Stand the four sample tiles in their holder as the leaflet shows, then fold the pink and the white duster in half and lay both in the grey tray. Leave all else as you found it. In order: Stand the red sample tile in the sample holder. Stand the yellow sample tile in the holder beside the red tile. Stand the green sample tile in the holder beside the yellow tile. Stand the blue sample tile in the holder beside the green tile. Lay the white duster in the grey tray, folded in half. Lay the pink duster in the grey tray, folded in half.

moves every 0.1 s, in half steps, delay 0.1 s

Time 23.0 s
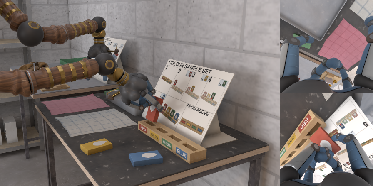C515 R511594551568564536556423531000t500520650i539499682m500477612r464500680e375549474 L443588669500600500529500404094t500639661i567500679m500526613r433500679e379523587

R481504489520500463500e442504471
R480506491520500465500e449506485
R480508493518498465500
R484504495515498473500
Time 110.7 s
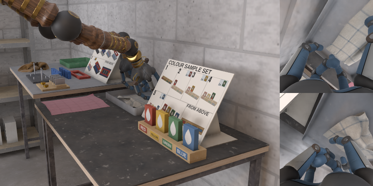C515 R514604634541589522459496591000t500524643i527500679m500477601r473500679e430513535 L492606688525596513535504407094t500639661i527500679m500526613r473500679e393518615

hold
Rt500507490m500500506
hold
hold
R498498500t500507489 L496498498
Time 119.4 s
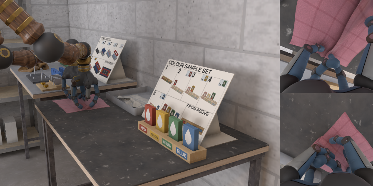C515 R428617631500600500455500589000t500524643i527500679m500477600r472500679e415532529 L406617673500600500520500402094t500639661i522500679m500526613r477500679e342549591

Li494500500r506500500
Rt500507490 Li494500499r507500499
Li492500498r508500498
Li492500497r509500497
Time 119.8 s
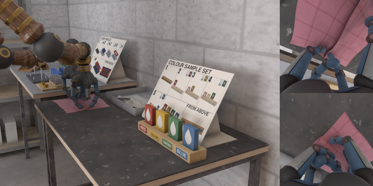C515 R428617631500600500455500589000t500524642i527500679m500477600r472500679e414531529 L406617673499600500521500402094t500639661i515500679m500526613r482500680e342549591

Rt500507490 Li491500496r510499496
Rt500507490m500500506 Li492500496r510500495
Li494500497r509500496
Rt500506490
Ri494500500r506500500
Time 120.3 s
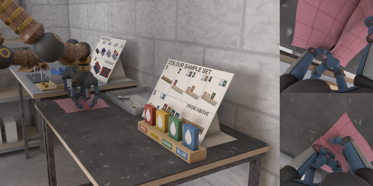C515 R428617631500600500455500589000t500524642i527500679m500477600r472500679e415532529 L406617673500600500520500402094t500639661i509500677m500526613r489500678e342549591

hold
Rt500507490i494500500
Ri494500500r506500500
Rt500507490i494500500
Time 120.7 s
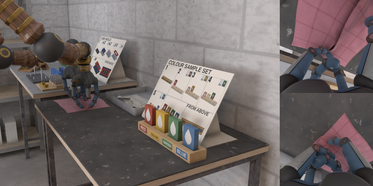C515 R428617631501600500455500589000t500524642i521500679m500477599r475500680e415531529 L406617673500600500520500402094t500639661i509500677m500526613r489500679e342549591

Rt500507491i494500500r506500500
R496504498i493500498r506500499
Rt500507490i491500497r507499499
Rt500506491i491500496r508499498
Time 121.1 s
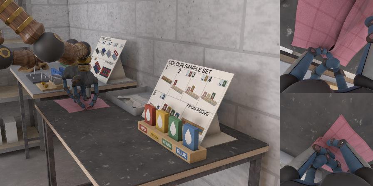C515 R429617631501600501455500589000t500524643i514500679m500477600r477500681e415531529 L406617673500600500520500402094t500639661i509500677m500526613r489500679e342549591

Ri491500496r509500497
Rt500506491r510500496
Rt500506490r510500496
Rr510500496
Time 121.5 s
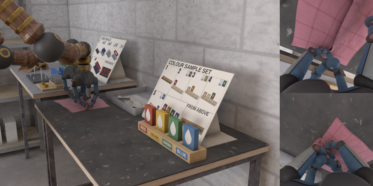C515 R428617631501600501455500589000t500524643i506500676m500477600r481500681e415531529 L406617673500600500520500402094t500639661i509500677m500526613r489500679e342549591

Rt500507490r509500497
Rt500507489r509500496
Rt500506491r510500496
Rr510500495
R496496498r510500495 L498494498
R494488496t500506491r511500495 L496484498
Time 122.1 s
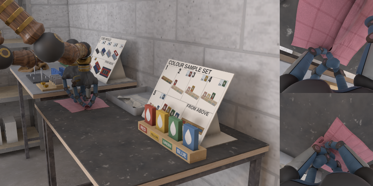C515 R428617631500600500455500589000t500524642i506500675m500477600r486500679e415531529 L406617673500600500520500402094t500639661i509500677m500526613r489500679e342549591

R496470496t500506490 L496470498
R494452498 L496454498
R494450498t500507490e516484497 L494452496
R494462498t500507490e514486499 L496462496
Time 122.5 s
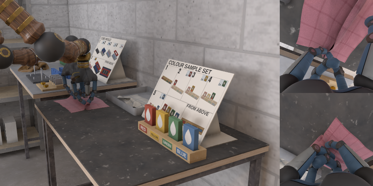C515 R427611631500600500455500589000t500524641i507500676m500477599r488500680e416531527 L406611673500600500520500402094t500639661i509500677m500526613r489500678e343548590

R498478496t500506491 L498478498
R498490498r509500495
hold
hold
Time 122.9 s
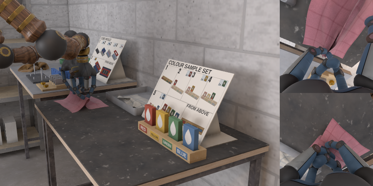C515 R427606630500600500455500589000t500524641i507500676m500477600r488500680e417529527 L405606673500600500520500402094t500639661i509500677m500526613r489500678e344548589

Rt500506490
Rt500507490
Ri506500501r494500501 L498498498
Rt500507490
Rt500506491r494500501
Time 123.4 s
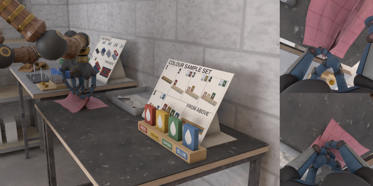C515 R427606630500600500455500589000t500524641i509500676m500477600r486500679e417529527 L405606673500600500520500402094t500639661i509500677m500526613r489500678e344548589

Ri506500500r494500500
Ri506500500r494500500
Ri506500500r494500500
Rt500506490i506500500r494500500
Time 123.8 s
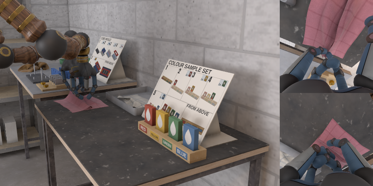C515 R427606630500600500455500589000t500524641i516500676m500477600r479500680e417529527 L405606673500600500520500402094t500639661i509500677m500526613r489500678e344548589

Ri506500500r494500500
Ri507500501r494500500
Rt500507492i508500502r494500500
Ri509500503r495500500
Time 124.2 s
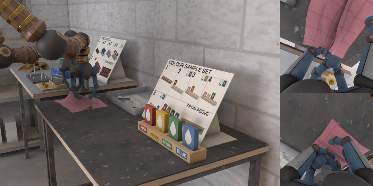C515 R427606630500600500455500589000t500524641i523500677m500477598r472500680e417529527 L405606673500600500520500402094t500639661i509500677m500526613r489500678e344548589

Ri508500502r497500499
hold
R496500494500500502500t500506490
R487504487498500504500t500506491
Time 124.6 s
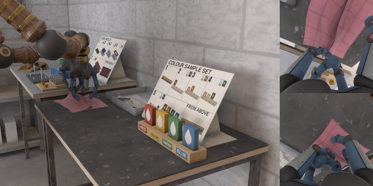C515 R427606630500600500455500589000t500524643i532500679m500477600r468500679e417529527 L405606673500600500520500402094t500639661i509500677m500526613r489500678e344548589

R473508475496500506500t500506491
R456514460495500512500t500506490
R449520453493500514500
R451524452493500512500
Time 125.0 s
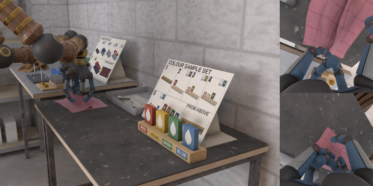C515 R420609624493600497455499589000t500524642i532500679m500477599r468500679e415532523 L405606673500600500520500402094t500639661i509500677m500526613r489500678e344548589

R460528464493500510500t500507491
R473532479e492508494
R483528489
R488522495500500502500t500506491
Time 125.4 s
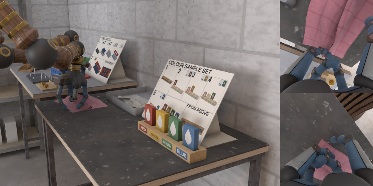C515 R412615617487599493455500589000t500524642i533500679m500477600r468500679e411536519 L405606673500600500520500402094t500639661i509500677m500526613r489500678e344548589

R482514495
R470508494
R457508490t500506490
R449508489r504502501
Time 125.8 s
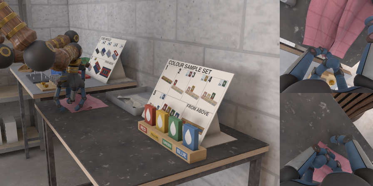C515 R409616616488599494455500590000t500524642i533500679m500477599r464498679e409537517 L406606673500600500520500402094t500639661i509500677m500526613r489500678e344548589

R447508489r506504501
R447510489t500507491r506507501
R455508490r506509500
R466504494r508509499
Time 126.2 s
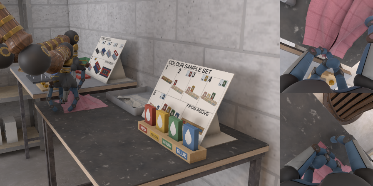C515 R400616614489599495456500590000t500524642i533500679m500477599r463499680e406540515 L405606673500600500520500402094t500639661i509500677m500526613r489500678e344548589

R480490497t500506491r510508498
R494470498r509504496
R514456503r500496499
R532458508498500504500r496494501
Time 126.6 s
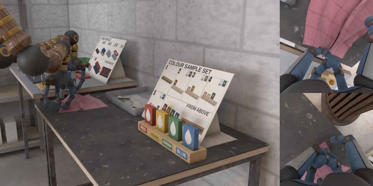C515 R397612614487599494455500589000t500524642i533500679m500477599r474507677e405541514 L405606673500600500521500402094t500639661i509500677m500526613r489500678e344548589

R549468517496500506500t500506490r494495502
R561480523496500506500r496497501e540466536
R557488523498500504500
R541492516498500502500
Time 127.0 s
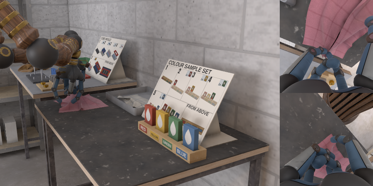C515 R409606618483598492455500589000t500524642i533500679m500477598r468500679e411536519 L405606673500600500520500402094t500639661i509500677m500526613r489500678e344548589

R520496509t500507491
Rt500506490
R500498498502500500500
Rt500506490
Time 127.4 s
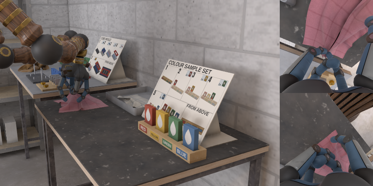C515 R413605620482598491455500589000t500524641i533500679m500477599r468500679e414533523 L405606673500600500520500402094t500639661i509500677m500526613r489500678e344548589

Rt500506490
hold
Rt500507491
R498500498t500507492
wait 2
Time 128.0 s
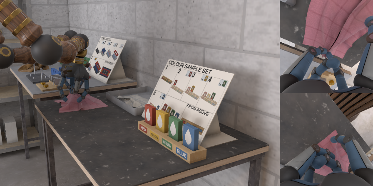C515 R413606620482598491455500589000t500524642i533500679m500477598r468500679e414533522 L405606673500600500520500402094t500639661i509500677m500526613r489500678e344548589

R498500500t500506491
hold
R500500500
R508502504504502500500
R516508509508506500500t500506490
R529516519514510497500
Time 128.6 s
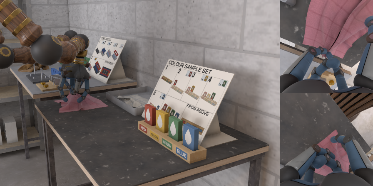C515 R414606620482598492456499590000t500524642i533500679m500477599r468500679e414533522 L405606673500600500520500402094t500639661i509500677m500526613r489500678e344548589

R539524524518514497500
R533530520518512497500t500507491
R517532513514508495500
R500528504508504494500t500506490
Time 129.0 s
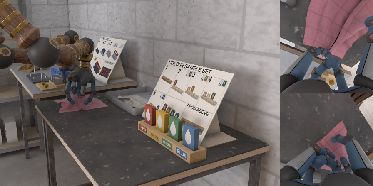C515 R422611625483598505463489592000t500524642i533500679m500477599r468500679e412535520 L405606673500600500520500402094t500639661i509500677m500526613r489500678e344548589

R488518499t500506491
R480508493t500506491
R471502489t500506490
R469500488t500506490e491506486
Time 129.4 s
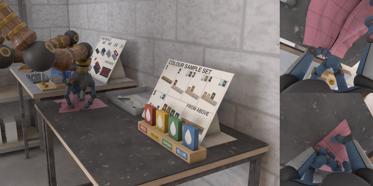C515 R420616625486599508465487593000t500524642i533500679m500477599r468500679e408538518 L405606673500600500520500402094t500639661i509500677m500526613r489500678e344548589

R471498487
R484498493t500507492
R496498498t500507491
R510494505
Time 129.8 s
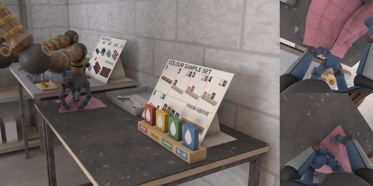C515 R415616623486599509465487593000t500524642i533500679m500477598r467500679e406540515 L405606673500600500520500402094t500639661i509500677m500526613r489500678e344548589

R520492509t500506491
R518494509
R512496505
hold
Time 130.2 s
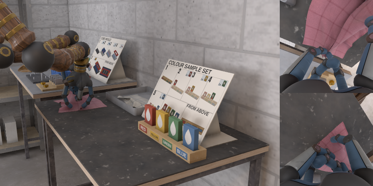C515 R419615625486599508465487593000t500525642i533500679m500477599r468500679e408538517 L406606673500600500520500402094t500639661i509500677m500526613r489500678e344548589

R500498500t500506490
hold
hold
R506494502500498500500
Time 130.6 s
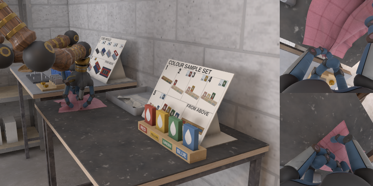C515 R419615625486599508465487593000t500524642i533500679m500477598r468500679e409538517 L405606673500600500520500402094t500639661i509500677m500526613r489500678e344548589

R516488505498496502500
R535486512498492504500t500506490
R549488519500490502500
R551498523500490502500
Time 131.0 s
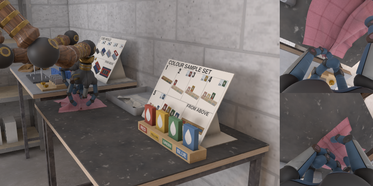C515 R425613627484598507461487591000t500525641i533500679m500477599r468500679e412535520 L405606673500600500520500402094t500639661i509500677m500526613r489500678e344548589

R545510522500490500500t500506490
R529520515
R514522509502498498500t500506491
R511516509t500506492
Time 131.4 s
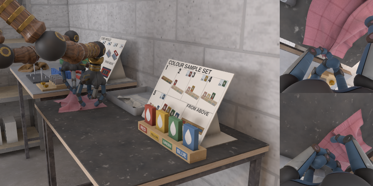C515 R434616631482598505456487589000t500524641i533500679m500477598r468500679e416530528 L406606673500600500520500402094t500639661i509500677m500526613r489500678e344548589

R513508511
R519504519
R525502525500500498500t500506490
R523498521502500496500 L498500500
